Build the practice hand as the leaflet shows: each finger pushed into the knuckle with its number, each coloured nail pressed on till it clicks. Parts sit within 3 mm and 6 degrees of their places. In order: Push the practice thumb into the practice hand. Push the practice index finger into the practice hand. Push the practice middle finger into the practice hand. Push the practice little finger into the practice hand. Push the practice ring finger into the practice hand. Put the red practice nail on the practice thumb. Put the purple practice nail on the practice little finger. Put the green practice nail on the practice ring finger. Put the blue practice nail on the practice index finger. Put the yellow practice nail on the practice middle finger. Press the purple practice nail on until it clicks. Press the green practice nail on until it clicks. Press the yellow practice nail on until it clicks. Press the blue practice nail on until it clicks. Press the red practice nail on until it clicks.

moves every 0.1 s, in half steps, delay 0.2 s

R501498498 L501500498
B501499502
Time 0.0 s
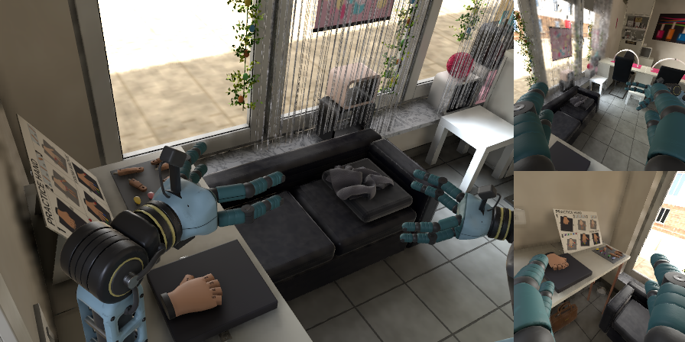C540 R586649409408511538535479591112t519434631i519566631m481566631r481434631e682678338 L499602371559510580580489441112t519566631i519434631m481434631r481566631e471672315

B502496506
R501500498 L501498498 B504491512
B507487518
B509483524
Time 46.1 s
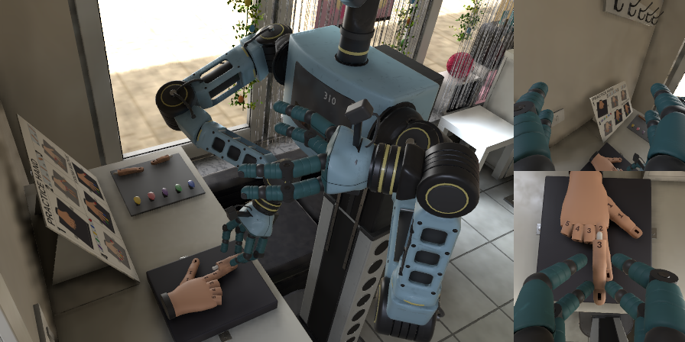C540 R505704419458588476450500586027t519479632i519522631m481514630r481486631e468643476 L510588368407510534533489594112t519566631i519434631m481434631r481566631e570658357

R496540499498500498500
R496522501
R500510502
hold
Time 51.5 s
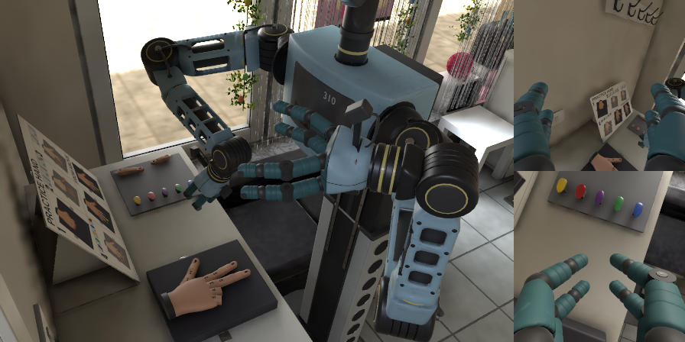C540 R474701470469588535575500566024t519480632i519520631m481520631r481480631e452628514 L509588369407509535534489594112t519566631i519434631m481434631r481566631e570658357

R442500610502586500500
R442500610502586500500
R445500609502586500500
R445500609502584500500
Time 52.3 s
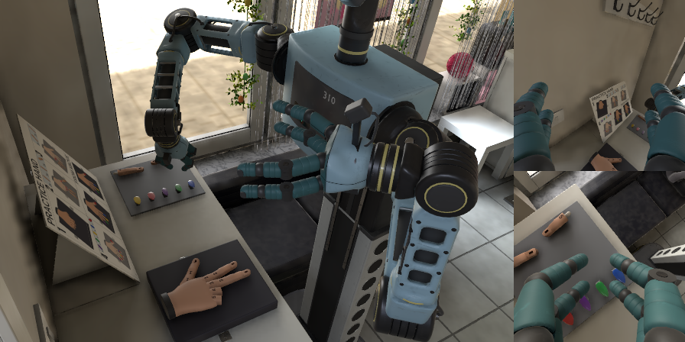C540 R455701506513588546596499473024t519480632i519520631m481520631r481480631e464624552 L509588369407509535534489594112t519566631i519434631m481434631r481566631e570658357

R444500601502580502500
R450506589502572502500
R460514573502560500500
R475526547502540500500
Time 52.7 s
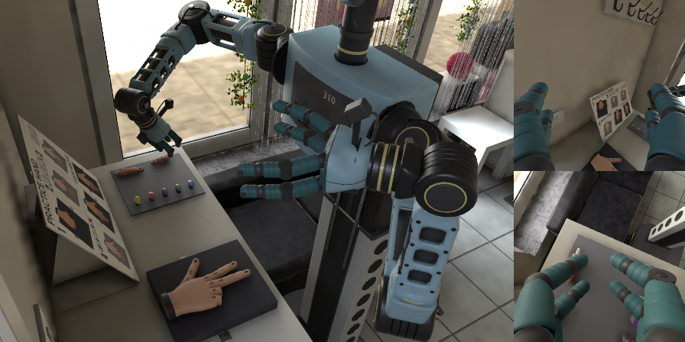C540 R446701523533588534572499431024t519480632i519520631m481520631r481480631e471623561 L509588369407510535534489594112t519566631i519434631m481434631r481566631e570658357

R488532522
R497526508
R502514502500500502500
hold
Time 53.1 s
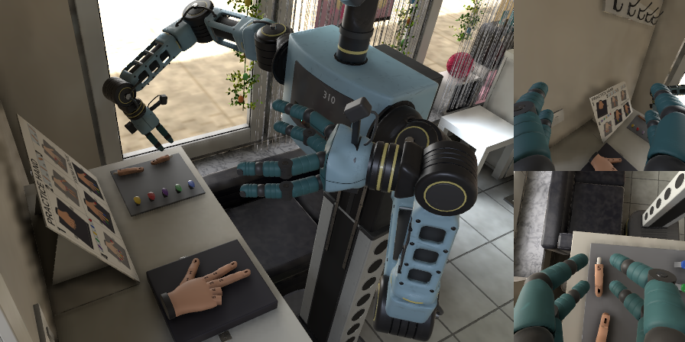C540 R442706530541587527555500416024t519480632i519520631m481520631r481480631e471624561 L509588369407510535534489594112t519566631i519434631m481434631r481566631e570658357

hold
hold
hold
hold
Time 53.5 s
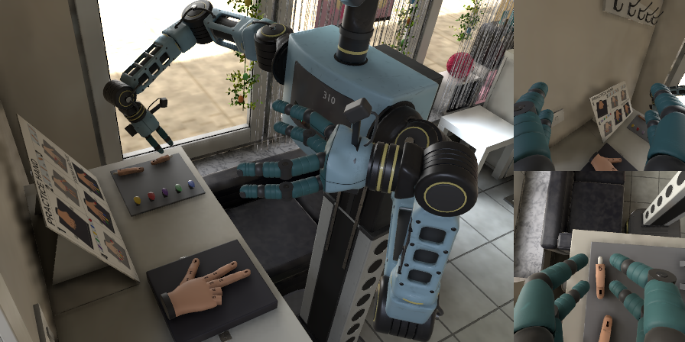C540 R442707531540588526555500417024t519480632i519520631m481520631r481480631e471624561 L509588369407510535534489594112t519566631i519434631m481434631r481566631e570658357

R502498498
R505498497
hold
hold
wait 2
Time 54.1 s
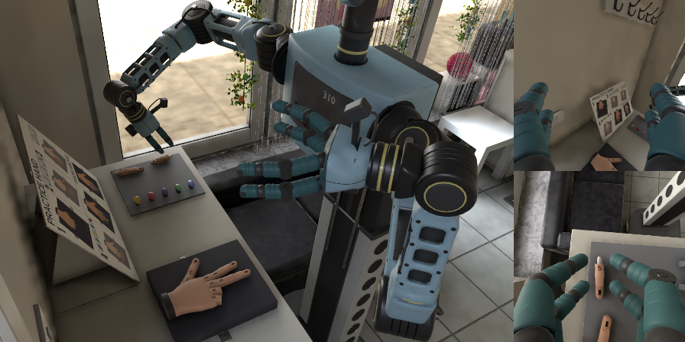C540 R442707530540588526555500417024t519480632i519520631m481520631r481480631e471624561 L509588369407510535534489594112t519566631i519434631m481434631r481566631e570658357

R502512500
R500526500
R500544500
R500552500500502500500
R502548500
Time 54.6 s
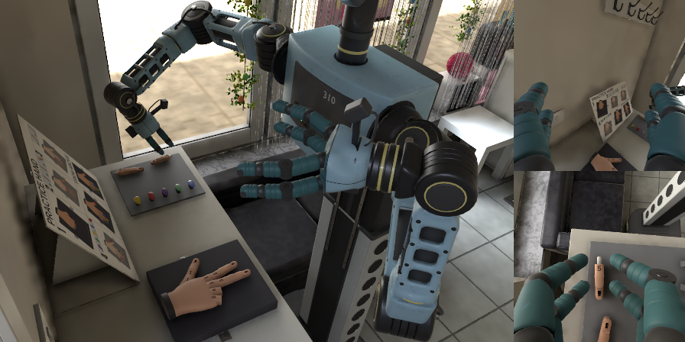C540 R442710530540588526555500417024t519480632i519520631m481520631r481480631e470625559 L509588369407510535534489594112t519566631i519434631m481434631r481566631e570658357

R502536500
R504520501500500502500
hold
hold
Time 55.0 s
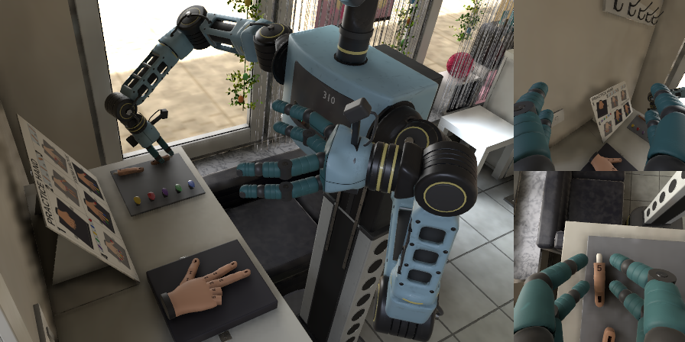C540 R442717530541587526554500416024t519480632i519520631m481520631r481480631e468627557 L509588369407510535534489594112t519566631i519434631m481434631r481566631e570658357

R502500500
hold
hold
Rm500493499r500507499
Rm500492499r500508498
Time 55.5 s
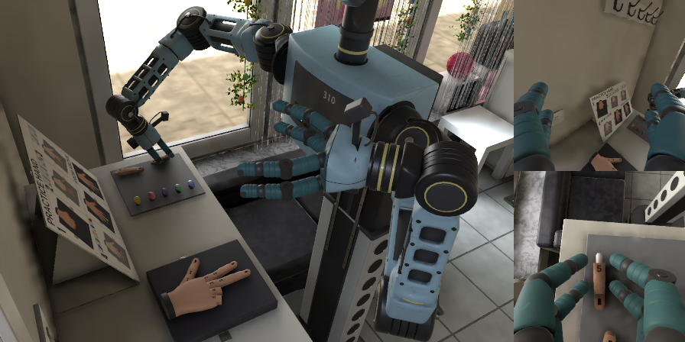C540 R442718530540588526555500416024t519480632i519520631m481520631r481480631e468627557 L509588369407510535534489594112t519566631i519434631m481434631r481566631e570658357

Rm500492498r500508498
Rm500492498r500508498
Rm500492497r500508497
Rm500491497r500508497
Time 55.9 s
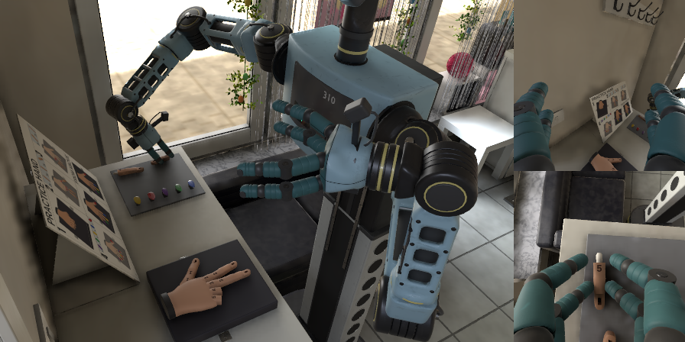C540 R442718530540588526555500416024t519480632i519520631m481514630r481486630e468627557 L509588369407510535534489594112t519566631i519434631m481434631r481566631e570658357

Rm500492497
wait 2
R502488500
R502474500
R502454500
R502440500
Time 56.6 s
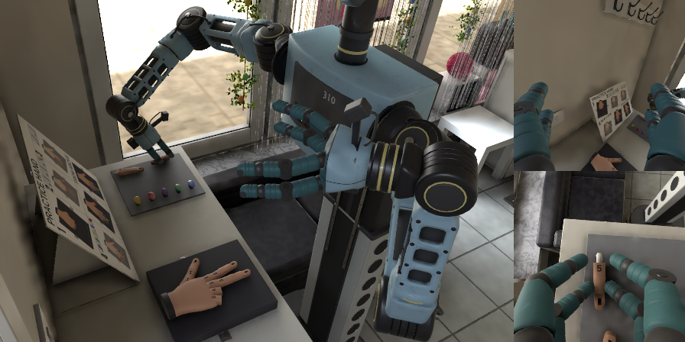C540 R442717530540588526555500416024t519480632i519520631m481513630r481487630e469627558 L509588369407510535534489594112t519566631i519434631m481434631r481566631e570658357

R504440501
R502450500
R502468500
hold
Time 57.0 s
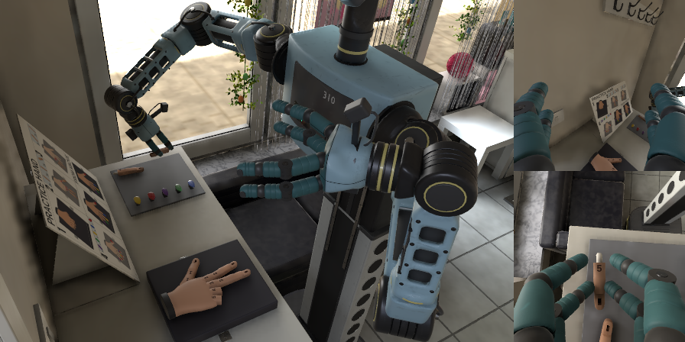C540 R442708530540588526555500416024t519480632i519520631m481513630r481487630e471624561 L509588369407510535534489594112t519566631i519434631m481434631r481566631e570658357

hold
hold
hold
R504484499
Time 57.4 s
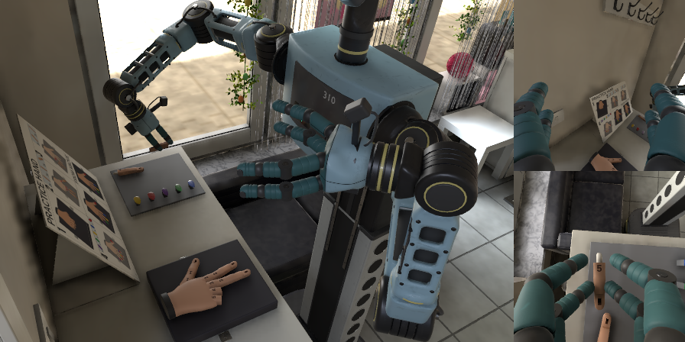C540 R442706530540588526555500416024t519480632i519520631m481513630r481487630e472624561 L509588369407510535534489594112t519566631i519434631m481434631r481566631e570658357

R507470493500496500500
R519470471500482500500
R533480442500464500500
R548490410500444500500e465500464
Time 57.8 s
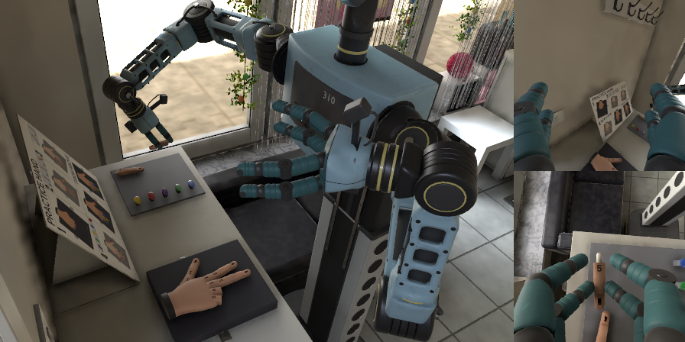C540 R443702529539588527557500418024t519480632i519520631m481513630r481487630e472623562 L509588369407510535534489594112t519566631i519434631m481434631r481566631e570658357

R560496386500430500500
R569496371500422500500
R574498364500418500500
R574498362500416498500
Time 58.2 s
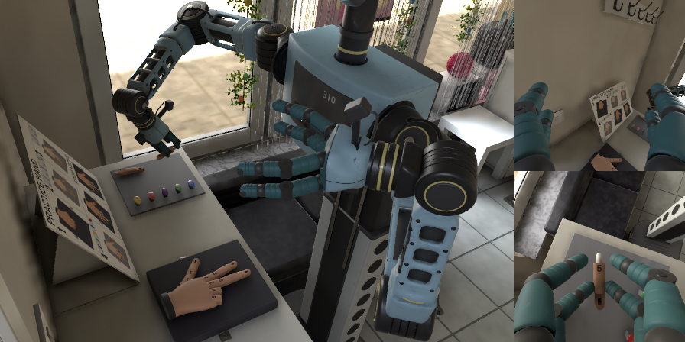C540 R451701512526588540583501444024t519480632i519520631m481513630r481487630e466624554 L509588369407510534533489594112t519566631i519434631m481434631r481566631e570658357

R574500360498416498500
R574500360498416498500e448520354
R574500360498416500500e460516342
R574500360498416500500e475514334
